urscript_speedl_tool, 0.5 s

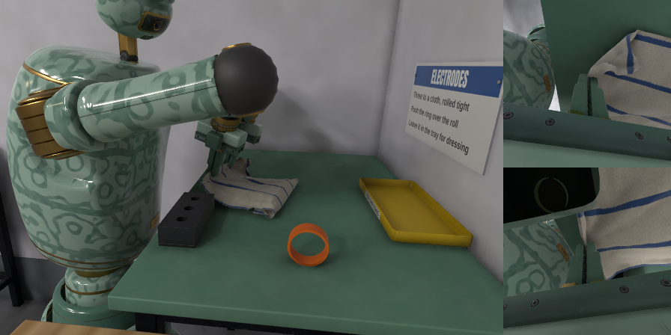R -89 253 779, -23 95 20, 90 28 -32, 2. L -53 254 864, -28 96 -1, 91 27 -32, 2. Base. Camera 1184, 1 30 95, 100 -3 0

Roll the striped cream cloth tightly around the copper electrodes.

speedl(in_tool([-0.007, 0.015, 0.045, 0.05, -0.01, 0.01]), a=5) # right
rq_move(250) # right
speedl(in_tool([0.005, 0.012, 0.046, 0.06, 0.00, -0.01]), a=5) # left
rq_move(255) # left
set_base([0.000, 0.000, 0.000])
